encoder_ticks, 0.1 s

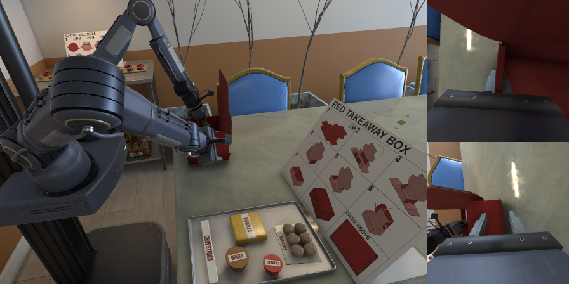R joints 30 50 35 114 -4 -1 -1, 511 -64 97, 43 62 -65, -1 -72 -70, 50. L joints -6 46 -19 111 -125 3 115, 514 240 22, 40 0 -91, -1 -100 0, 9. Torso joints 495. Base. Camera 421 -770 571, 9 85 -52, 99 -14 -5
2395,2614,2450,3344,2001,2034,2037,50,1978,2575,1828,3308,628,2081,3358,9,495,0,0,2048

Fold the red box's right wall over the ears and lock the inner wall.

2317,2613,2432,3342,2035,2004,2067,50,2015,2572,1876,3311,613,2112,3357,8,495,0,0,2048
